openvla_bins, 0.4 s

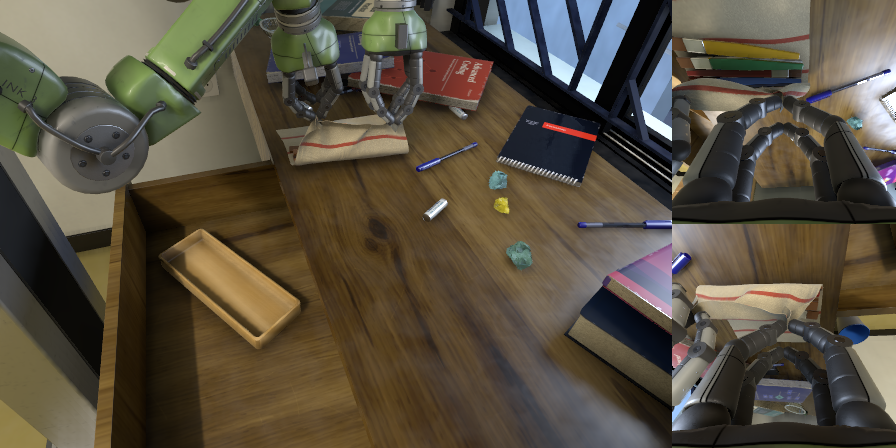R -32 -197 711, 11 50 86, -98 21 0, 0, tips 18 -4 148, 18 12 148, -18 5 148, -18 -7 148. L 89 -182 704, 3 85 53, 99 -11 11, 0, tips 18 6 148, 18 -10 148, -18 -6 149, -18 5 149. Base. Camera 1256, 0 -72 -69

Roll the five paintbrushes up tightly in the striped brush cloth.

125 118 145 128 128 128 0 128 128 128 128 128 128 128 128 128 128 128 128 125 118 144 125 128 128 0 128 128 128 128 128 128 128 128 128 128 128 128 128 128 128
